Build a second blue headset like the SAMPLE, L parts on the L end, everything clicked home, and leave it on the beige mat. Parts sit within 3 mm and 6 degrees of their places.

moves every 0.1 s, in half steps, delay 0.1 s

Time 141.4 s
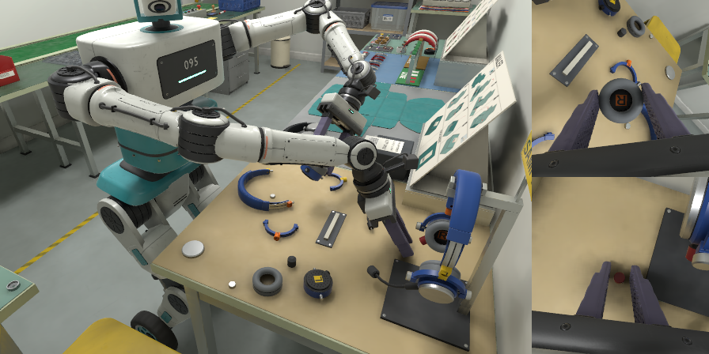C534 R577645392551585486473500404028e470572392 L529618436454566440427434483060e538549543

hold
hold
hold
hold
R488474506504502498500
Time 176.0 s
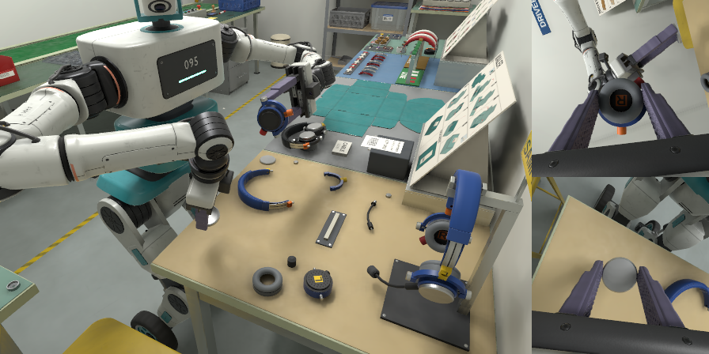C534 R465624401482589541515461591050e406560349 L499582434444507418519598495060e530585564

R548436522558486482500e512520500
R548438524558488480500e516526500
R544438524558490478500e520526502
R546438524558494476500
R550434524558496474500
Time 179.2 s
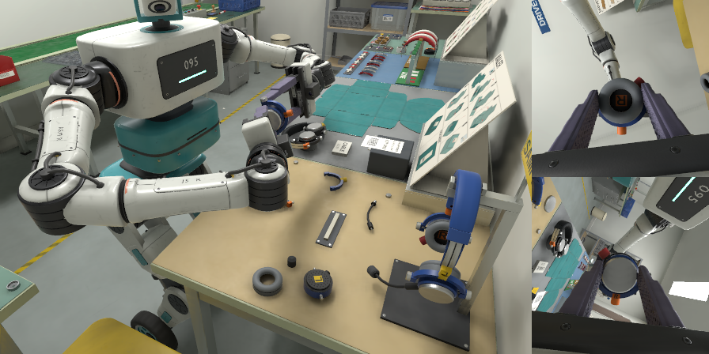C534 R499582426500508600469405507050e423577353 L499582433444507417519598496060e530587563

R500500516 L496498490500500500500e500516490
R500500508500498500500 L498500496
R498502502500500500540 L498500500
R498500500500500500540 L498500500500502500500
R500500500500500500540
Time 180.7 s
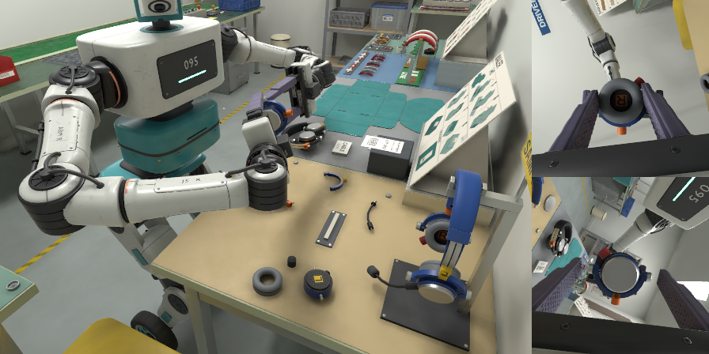C534 R499582427502507600468405507110e423577353 L499582434444507418519598496060e529589563

R508498526510526498500
R506498524506520498500
R504500514504510500500
hold
hold
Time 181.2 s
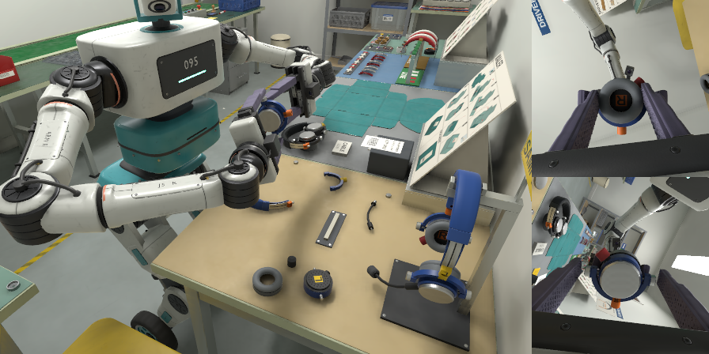C534 R500582432519500598469405506110e414580351 L499582434444507418519598496060e529589563

R500500500500500500460
R500500500500500500460
R500500500500500500460
R500500500500500500460
R500500500498500500460
R500500500500500500460
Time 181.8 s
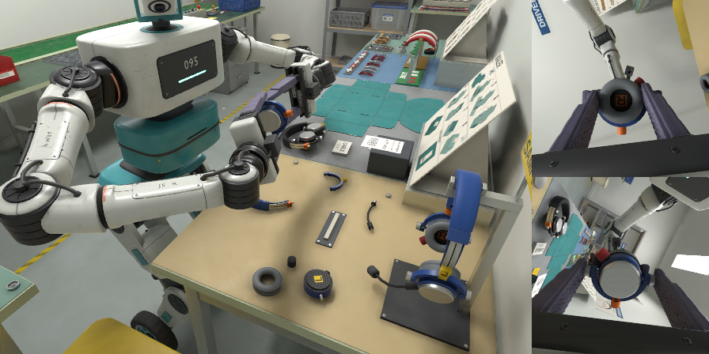C534 R500582432519500598469405506095e414580351 L499582434444507418519598496060e529589563

R500500500500500500460
hold
hold
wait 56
L500500500500500500510
L500500500500500500508
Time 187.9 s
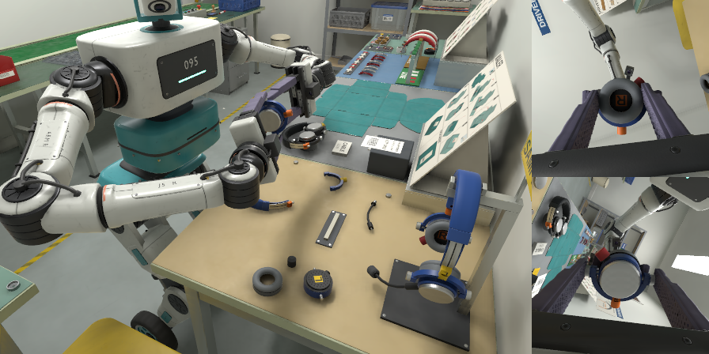C534 R500581432519501598469405507095e414580351 L499582434444507418519598496060e529589563

hold
hold
L508500512e492508508
L526500536502500500500e482510524
R500508494498500492500 L544508550516498502463e482492536
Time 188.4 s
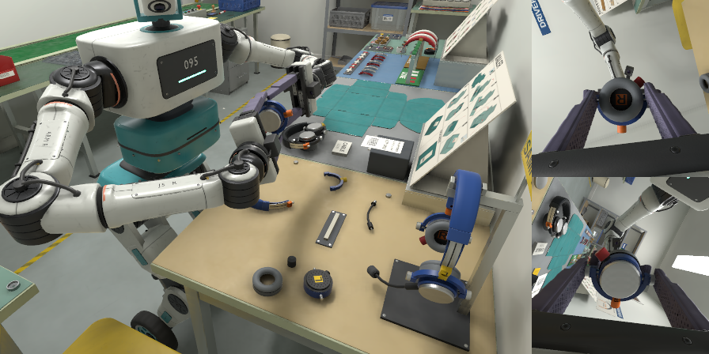C534 R500581432519501598469405507095e414580351 L500582436444508418519598496068e529590564

R502520482492498478500 L552524546538496506500
R504532472488496464500 L548540530554492508500
R504536470484494452500 L538550510560488508500
R504536470482492444500 L526554498562486505500
R504534472480492442500 L516554492560482506500
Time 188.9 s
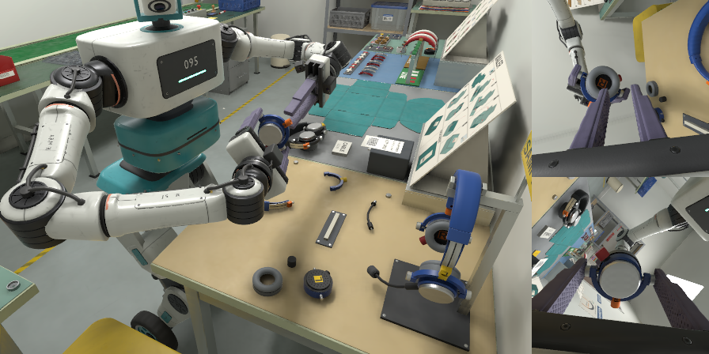C534 R501589426517506598440421515095e415583352 L512591444448539424512592538031e529581568

R504532474482492442500 L510554488558478504500
R504530476482490442500e514506504 L506552486558476502500
R504530476482488442500 L502550486556472500500
R502528476482486444500 L500548486554468498500
R502528478484486444500 L498548486554466496500
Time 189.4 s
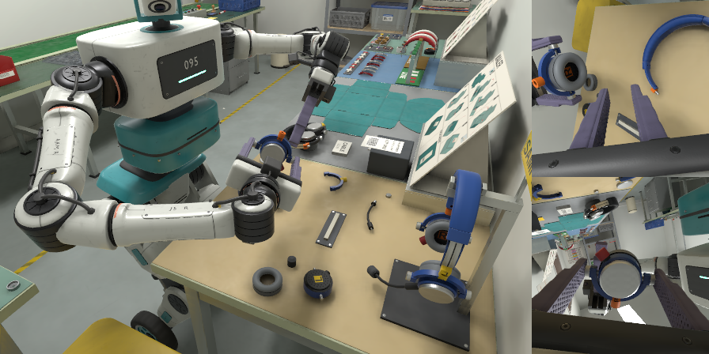C534 R502598419513515598407468517095e418586353 L514606441462575445496558582031e537572553

R504528476484484442500 L496550486552464494500
R504530476484484442500 L494552484550464490500e511456406
R504530476486484444500 L494554484548462488500e503458396
R502530474486482444500 L492558484544460484500
R502532474486480442500 L490566482542460482500
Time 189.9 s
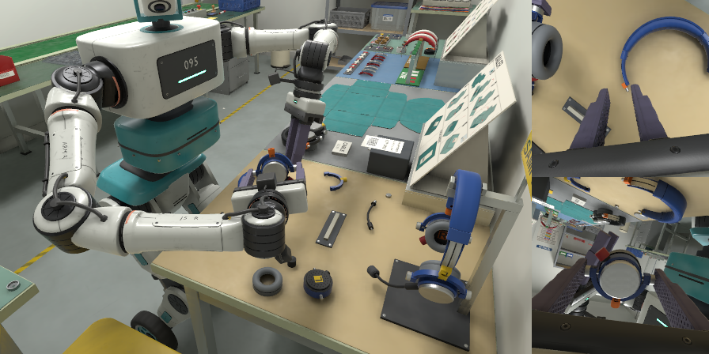C534 R503607411508524597404529501095e423590356 L513622436486597482464512593031e541560521

R504532474486480444500 L492566482532468484500
R504536470488480446500 L492562486516482490500
R504536472488480452500 L494546492506492496500
R504532476490484462500 L498522496500498500500
R504522480494490476500
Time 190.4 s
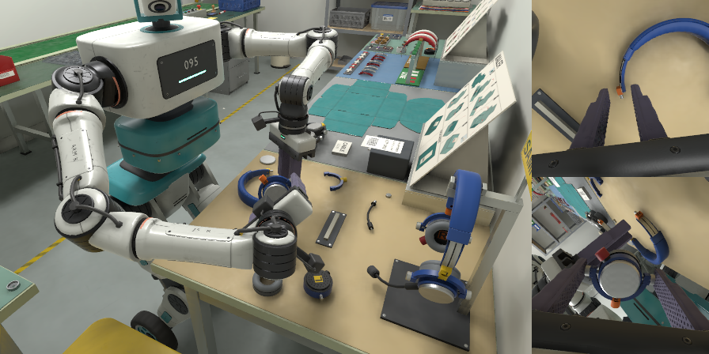C534 R504615404504532595427566481095e428592359 L511636433496600496450501587031e538562506

R502510490498496490500
hold
hold
hold
L498528500502502500500
L496554498
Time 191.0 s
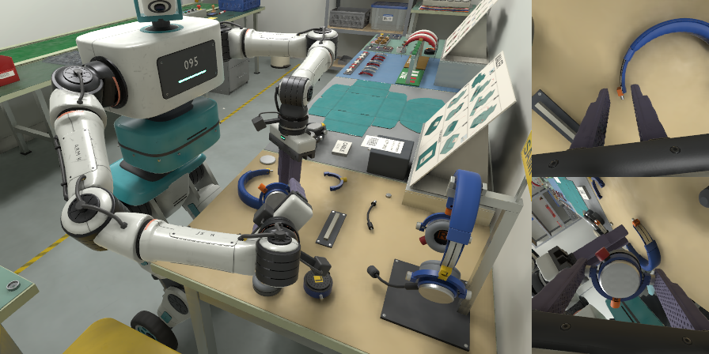C534 R504617402504533594433571478095e430593360 L511636433496600496450502587031e538562507

L496552498502500500500
L500534498
L500518498
hold
hold
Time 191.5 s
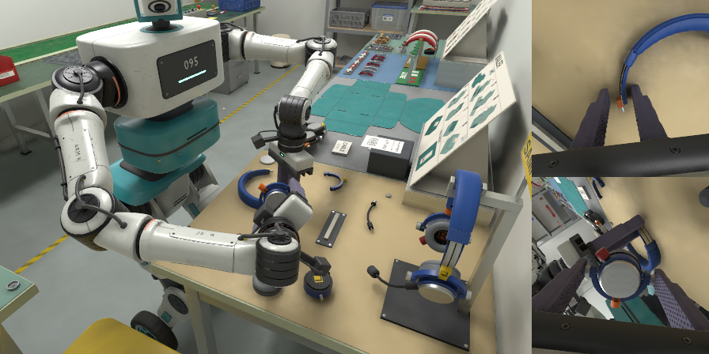C534 R504617402504533594433571478095e430593360 L511646432496600497451500587031e537568505

L500498500500500500468
hold
hold
hold
hold
hold
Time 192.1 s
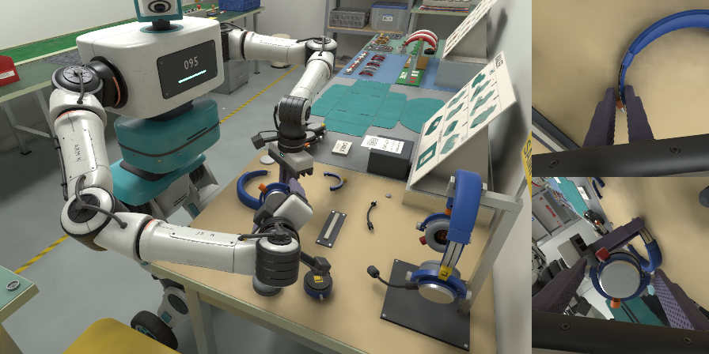C534 R504617402504533594433571478095e430593360 L511646432496600497451500587014e537568504

hold
hold
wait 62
L494472496498504504500
L484442488496512508500
L470426478490526518500
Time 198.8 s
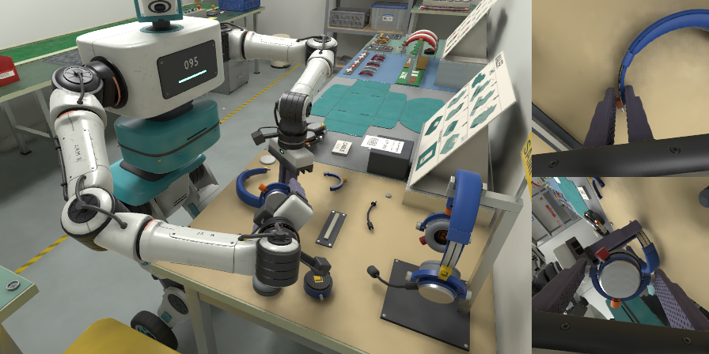C534 R504617402504533594433571478095e430593360 L509640431493600496454500589014e538566505

L458426468486538528500
L456432466480544534500
L456438466476544534500
L458442466472542532500
L458444466470542530500
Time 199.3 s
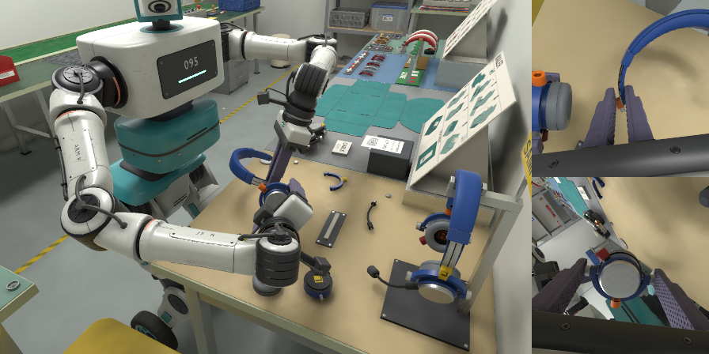C534 R504617402504533594433571478095e430593360 L497621422461591486491511599014e537568505

L456444462466542530500
L454440458464538528500
L454436452468532524500
L458440448474524518500
L486472456484512510500
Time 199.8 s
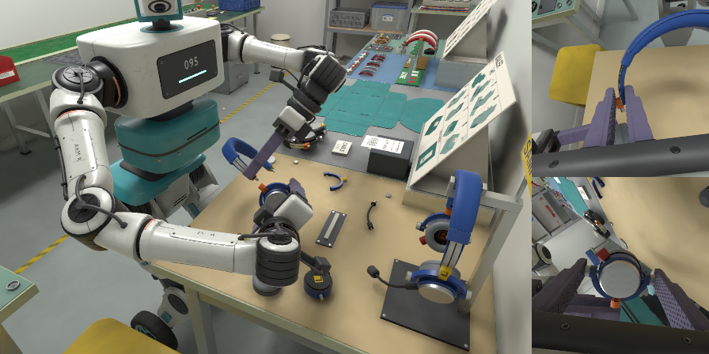C534 R504617402504533594433571478095e430593360 L485605410435573479517541590014e534573497

L514502472
L516510488
hold
hold
L502500500
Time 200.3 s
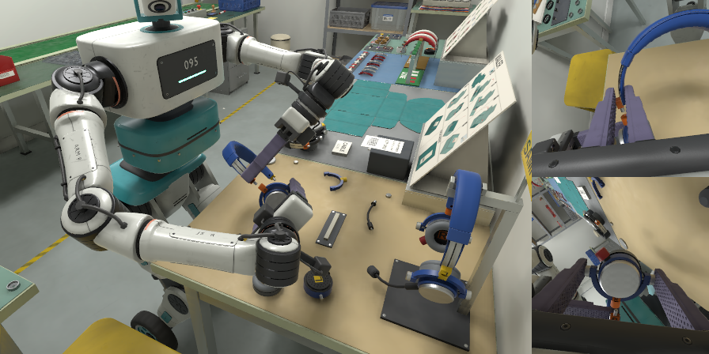C534 R504617402504533594433571478095e430593360 L487605406434571478517544588014e533574494

hold
hold
hold
L504500500500500502500
L508502500
L510506500
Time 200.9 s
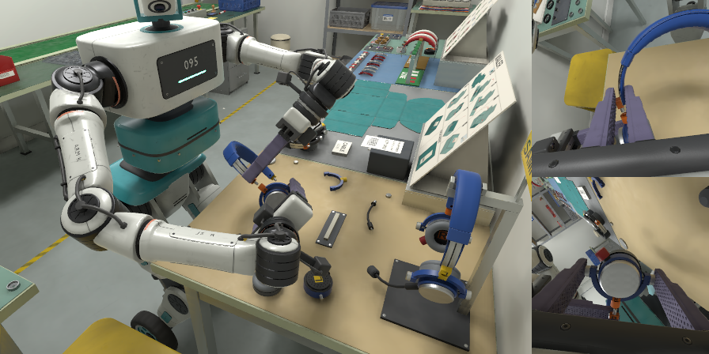C534 R504617402504533594433571478095e430593360 L488606406433571478517544588014e532574494

L510506498
L510508496
R498498500 L510510496
R496496502502498500500 L512510498502500498500
R490490504504494500500 L518512498502498496500
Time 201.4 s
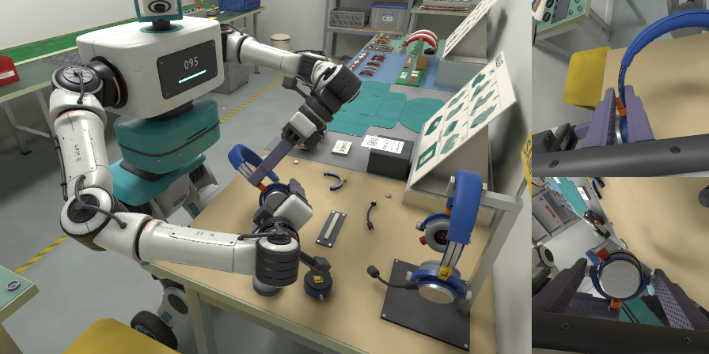C534 R504617402504533594433571478095e430593360 L490607405433570478517544588014e532575494

R486484506506492500500 L526516498502494492500
R482480508506490500500 L534522498502492490500
R480480510e500492496 L534522498
hold
hold
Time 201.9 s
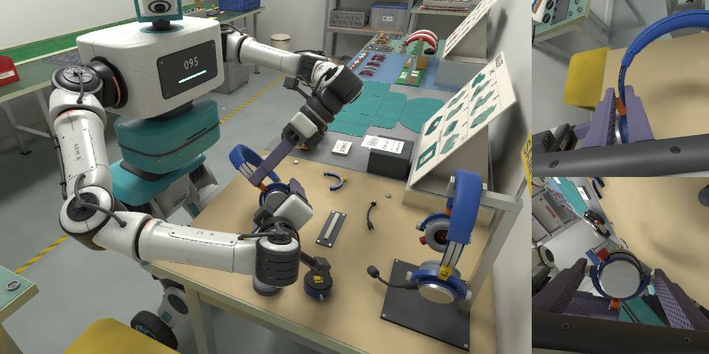C534 R504617402504533594432570478095e430592359 L491607405432570478518545588014e532575493

hold
L534524496504490488500
hold
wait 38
R486488506506492500500 L522516498502494492500
R492494504504496500500 L514510500502496496500
